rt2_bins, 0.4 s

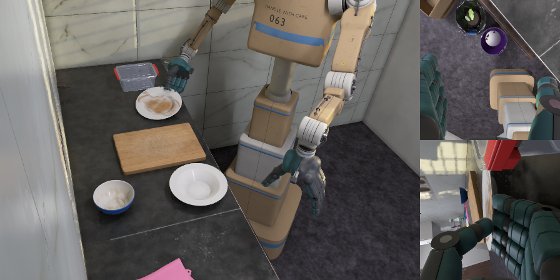R 120 -541 881, 94 5 -34, -34 -1 -94, 0, tips 0 -7 177, 43 14 182, 14 14 182, -14 14 182, -43 14 182. L 653 241 1019, 0 0 -100, 0 -100 0, 156, tips 0 97 180, 43 -93 183, 14 -93 183, -14 -93 183, -43 -93 183. Camera 1666 303 2018, -72 -27 -64, -42 91 8

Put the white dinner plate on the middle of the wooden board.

0 129 128 156 130 74 127 255 128 128 128 128 128 128 128 128 128 128 128 128 128 128 128 128 128 128 128 128 128 0 128 128 128 128 128 128 128 128 128 128 128 128 128 128 128
